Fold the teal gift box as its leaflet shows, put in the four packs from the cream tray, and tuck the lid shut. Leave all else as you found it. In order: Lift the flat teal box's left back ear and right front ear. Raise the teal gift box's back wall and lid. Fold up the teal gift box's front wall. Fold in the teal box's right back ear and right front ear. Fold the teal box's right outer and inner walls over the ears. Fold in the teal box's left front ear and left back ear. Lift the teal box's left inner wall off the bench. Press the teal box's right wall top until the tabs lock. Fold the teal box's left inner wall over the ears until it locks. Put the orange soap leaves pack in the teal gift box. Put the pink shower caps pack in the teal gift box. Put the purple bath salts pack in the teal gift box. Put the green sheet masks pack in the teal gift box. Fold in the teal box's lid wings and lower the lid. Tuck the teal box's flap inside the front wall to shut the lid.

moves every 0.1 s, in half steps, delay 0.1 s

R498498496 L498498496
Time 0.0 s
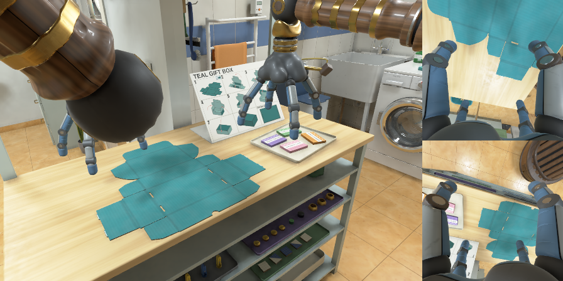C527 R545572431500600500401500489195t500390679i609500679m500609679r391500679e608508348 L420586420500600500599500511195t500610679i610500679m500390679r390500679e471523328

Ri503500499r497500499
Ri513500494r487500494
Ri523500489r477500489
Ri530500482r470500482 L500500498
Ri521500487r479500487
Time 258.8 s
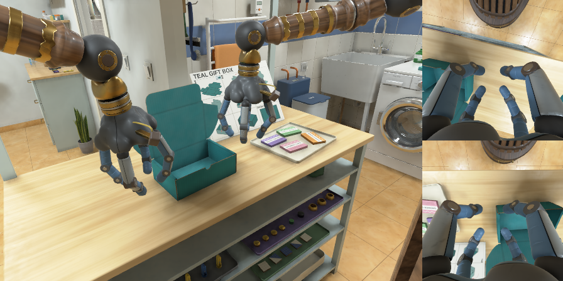C527 R525590446496600498402496519069t500456679i545500679m500544679r455501679e630498455 L457589383512599510505510401055t500537679i537500679m500462679r463500679e389470306

R601486488493516505500 L523488457498492500500
R601484488492514503500 L523490455498492500500
R599484488492514503500e598468448 L523490455498492500500e497504478
R591486489495514505500e590468447 L519488459498492500500e500500480
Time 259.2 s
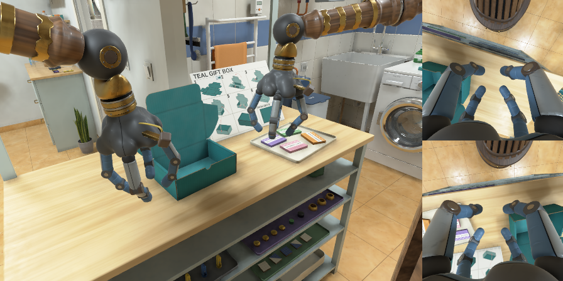C527 R550586444491599493406493532069t500456679i545500679m500544679r455501679e661493440 L463586373511599509512508401055t500537679i537500679m500462679r463500679e389471298

R558492493496510502500 L511492474e499500490
hold
R498500498
R496500498
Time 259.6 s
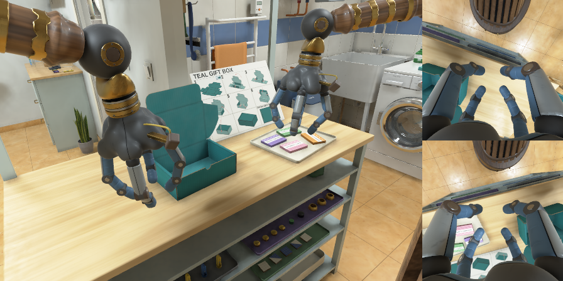C527 R560584442488599492408492538069t500456679i545500679m500544679r455501679e669490435 L465584368511599509515507401055t500537679i537500679m500462679r463500679e389472296

hold
hold
L505498493
L503498494
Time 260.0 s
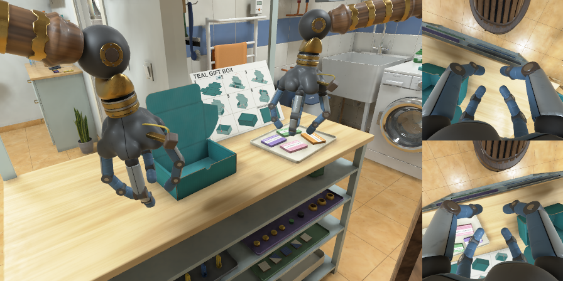C527 R559585443489599491408493538069t500456679i545500679m500544679r455501679e668490435 L464585369511599509514507401055t500537679i537500679m500462679r463500679e389472296

L502500496
R500500498
hold
hold
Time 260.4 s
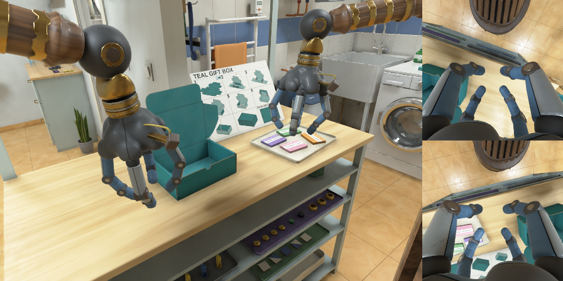C527 R560585442489599491408493538069t500456679i545500679m500544679r455501679e668490435 L465585368511599509514507401055t500537679i537500679m500462679r463500679e389472296

Rt500497501i505500502m500503501r495499501
Rt500481505i523500504m500519504r477499504
Rt500461505i557500502m500541504r443500502
Rt500448500i578500487m500550500r421500488
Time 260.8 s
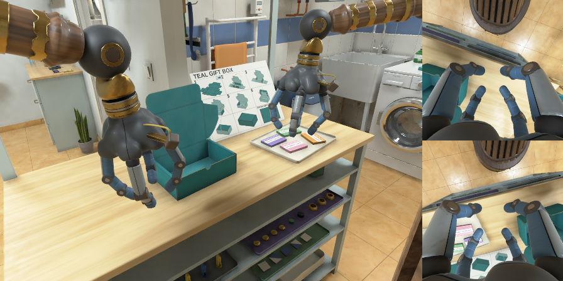C527 R560585442489599491408493538081t500449681i552500681m500550681r448500681e668490435 L465585368511599509514507401055t500537679i537500679m500462679r463500679e389472296

Rt500457495i567500480m500546495r433500480
Rr463500482
Rt500490497i517500489m500513497r484500489
Rt500496499i512500490r488500490
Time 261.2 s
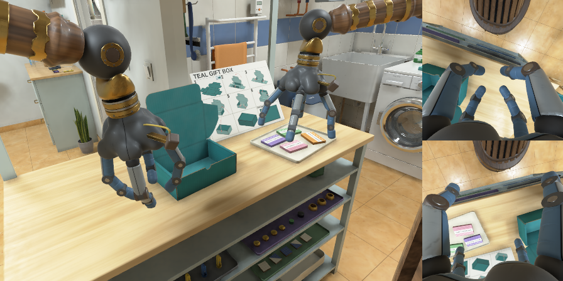C527 R560585442489599491408493538193t500393680i634500667m500606680r366500667e668490435 L465585368511599509514507401055t500537679i537500679m500462679r463500679e389472296

hold
Rt500501500r494500495
R515504520502492500500t500509500m500494500
R540514564504480498500t500513500m500489500
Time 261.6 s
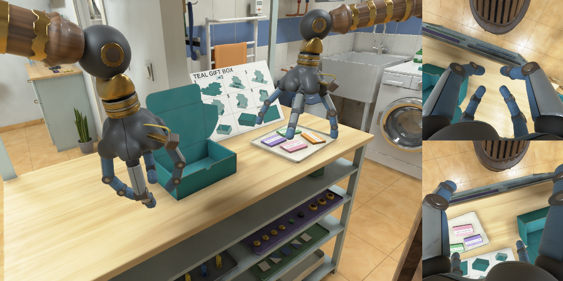C527 R560585443489599491407493537195t500391679i646500658m500610679r354500658e669489436 L465585368511599509514507401055t500537679i537500679m500462679r463500679e389472296

R560522593505472495500t500511500m500489500
R565522601505468495500t500508500m500489500
R563522601506468497500t500505500m500489500
R563522601508470497500t500504500m500489500
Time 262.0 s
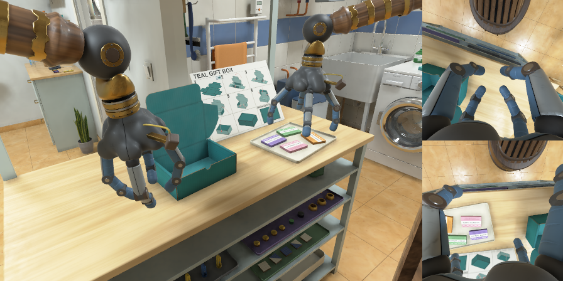C527 R571589460493599493402494518172t500405679i646500657m500596679r354500657e670482439 L465585368511599509514507401055t500537679i537500679m500462679r463500679e389472296

R562520599507470495500t500505500m500489500
R562520599507470495500t500507500m500489500e487474522
R562522599508470497500t500508500m500489500e483480522
R562524597508470497500t500508500m500489500
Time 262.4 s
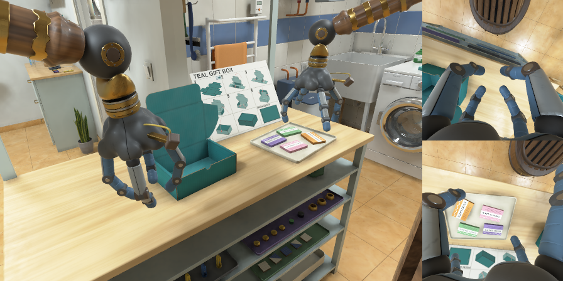C527 R585595483497600495400497494151t500412679i646500657m500582679r354500657e668475443 L465584368511599509514507401055t500537679i537500679m500462679r463500679e389472296

R555536584507474495500t500508500m500489500
R540556564506480497500t500508500m500489500
R525552537506488497500t500508500m500488500
R509524511t500508500m500488500
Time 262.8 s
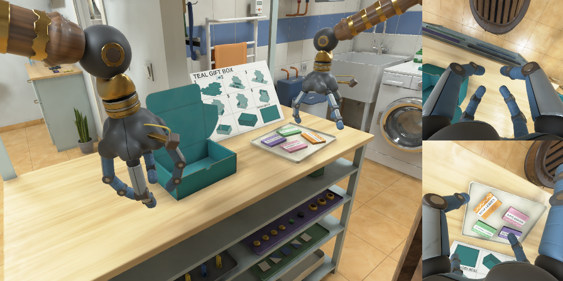C527 R597604503499600498403499474127t500422679i646500657m500569679r354500657e664477446 L465585368511599509514507401055t500537679i537500679m500462679r463500679e389472296

Rt500508500m500488500
Rt500511500m500487500
R500498496t500512500m500488500
Rt500512500m500494500
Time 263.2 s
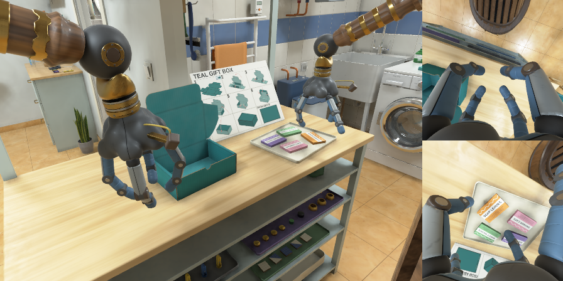C527 R598607504500600500404500472100t500434679i646500657m500554679r354500657e663478446 L465585368511599509514507401055t500537679i537500679m500462679r463500679e389472296

Rt500513500m500496500
Rt500513500
Rt500504499i499500501m500492498r502500502
Rt500508497i494500505m500484495r507500506
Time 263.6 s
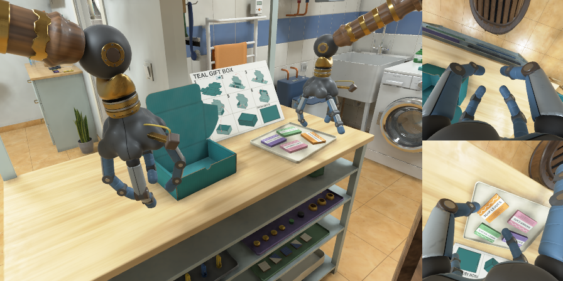C527 R598607505500600500404500473076t500451679i646500657m500546679r354500657e663479446 L465585368511599509514507401055t500537679i537500679m500462679r463500679e389472296

R500500496t500502500i500499500m500501500r499500500
R500506496i502500499r498500498
R500512496
R500514496
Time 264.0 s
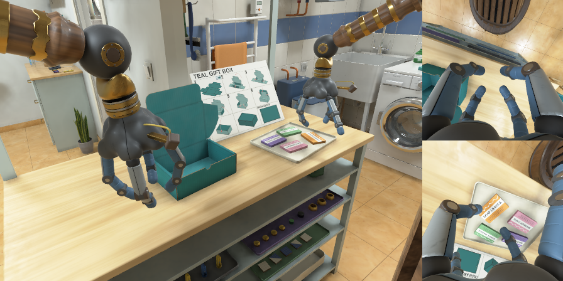C527 R598608504500600500404500473067t500455679i645500658m500542678r355500659e663479446 L465585368511599509514507401055t500537679i537500679m500462679r463500679e389472296

R500512496e489506507
R498512498
R498512498
R498512496500498500500
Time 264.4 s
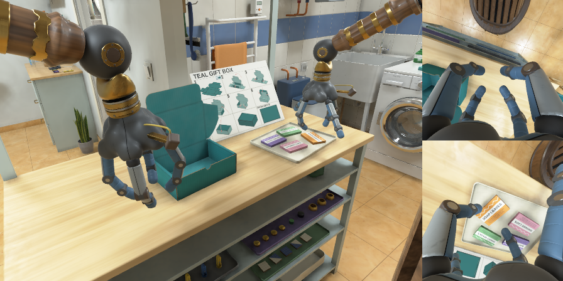C527 R598612504500600500404500473071t500454679i646500657m500545679r354500658e661481446 L465585368511599509514507401055t500537679i537500679m500462679r463500679e389472296

R500512496
R500512496
R500512496
R500512496
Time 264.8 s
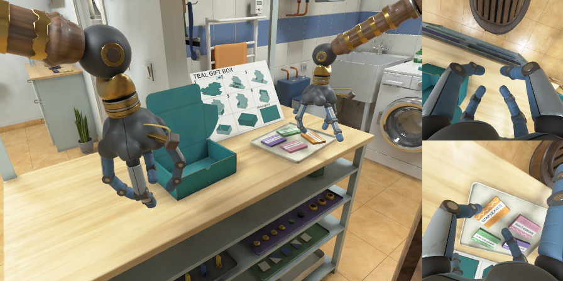C527 R598615504500600500404500472071t500454679i646500657m500545679r354500658e660484446 L465585368511599509514507401055t500537679i537500679m500462679r463500679e389472296

R500512496
R500514498
R502516498
R502518498
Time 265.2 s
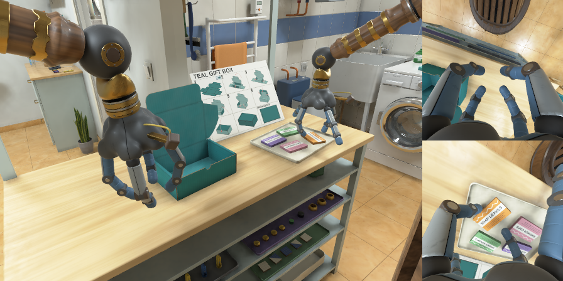C527 R598618504500600500404500472071t500454679i646500657m500545679r354500658e659485446 L465585368511599509514507401055t500537679i537500679m500462679r463500679e389472296

R500520496
R500520496
R498516498
hold
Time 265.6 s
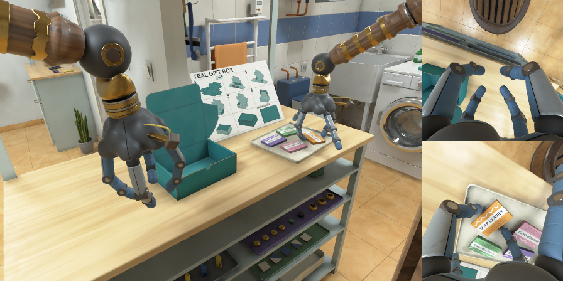C527 R598623504500600500404500472071t500455679i646500657m500545678r354500658e657489446 L465585368511599509514507401055t500537679i537500679m500462679r463500679e389472296

hold
hold
Rt500503500m499498501
Rt500509500m500493501
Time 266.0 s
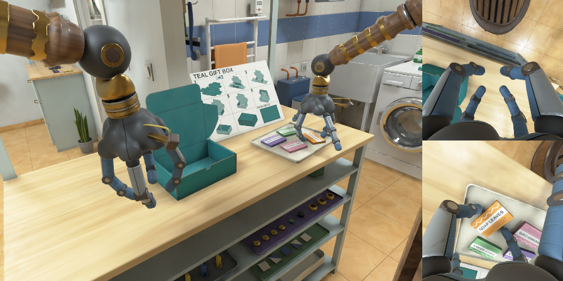C527 R598623504500600500404500472070t500455679i646500657m500545678r354500658e657489446 L465585368511599509514507401055t500537679i537500679m500462679r463500679e389472296

Rt500512500m499489501
Rt500512500m499488500
R504504498t500505500m499488500
Rt500502498i499500501m500496498r501500501
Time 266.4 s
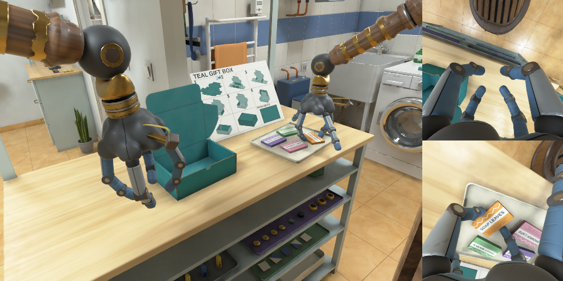C527 R597623504500600500404500472054t500465680i646500657m500538680r354500658e657489446 L465585368511599509514507401055t500537679i537500679m500462679r463500679e389472296

Rt500505496i496500504m500491495r505500505
R504506498t500509495i493500506m500488494r508500506
Ri491500507m500488495r508500506
Rt500508497i490500507r508500506
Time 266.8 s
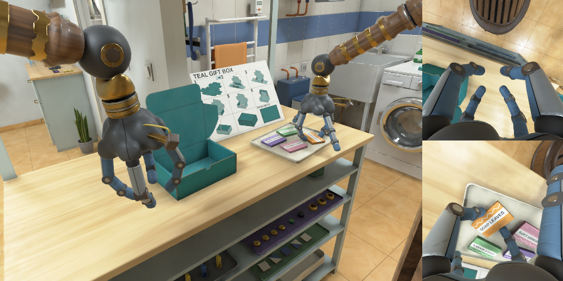C527 R598623504500600500404500472053t500465678i640500663m500537678r361500663e657489445 L465585368511599509514507401055t500537679i537500679m500462679r463500679e389472296

Ri494500505r508500505
Ri498500501r508500505
Rr508500505
R502500498i498500501r508500505
